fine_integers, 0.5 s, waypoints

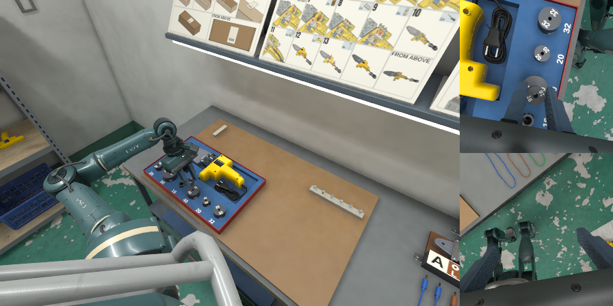R 382 -292 1158, 0 0 -100, 0 -100 0, 110. L 246 488 918, 13 -32 -94, -93 -37 0, 25. Base. Camera 152 -43 1561, 30 64 -71, 89 -46 -4
38153,-29218,115837,-31415,11,-3,11000,24580,48793,91759,24138,-16289,4347,2493,0,0,0

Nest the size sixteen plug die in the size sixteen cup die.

38153,-29206,115863,-31411,11,13,11000,21656,55278,88483,24208,-16327,4258,1400,-12,25,0
